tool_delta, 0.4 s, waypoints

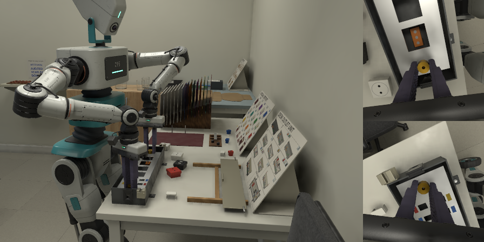R -176 523 1043, 0 100 0, -79 0 61, 23. L -140 523 1405, 0 100 1, -98 -1 21, 23. Base. Camera 579, 0 26 97, 100 -1 0

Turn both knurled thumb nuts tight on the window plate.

R500499500500500499515 L501499499500500499515 B500500500
